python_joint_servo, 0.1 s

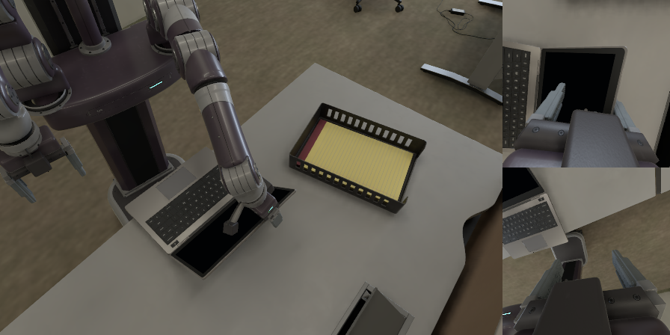R joints 14 6 5 125 0 43 -15, 348 -263 266, 0 0 -100, 0 -100 0, 94. L joints -17 69 8 41 161 -67 -57, 603 93 101, 0 31 -95, 99 13 4, 77. Torso joints 685. Camera 907 -196 859, -46 37 -81, 63 78 0
right.servo_j([0.252, 0.112, 0.090, 2.188, 0.002, 0.746, -0.255])
right.gripper.move(0.094)
left.servo_j([-0.294, 1.206, 0.145, 0.724, 2.815, -1.174, -1.000])
left.gripper.move(0.077)
torso.move(0.685)

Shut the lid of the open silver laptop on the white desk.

right.servo_j([0.253, 0.110, 0.090, 2.190, 0.002, 0.746, -0.255])
left.servo_j([-0.295, 1.200, 0.150, 0.731, 2.812, -1.166, -0.995])
left.gripper.move(0.072)
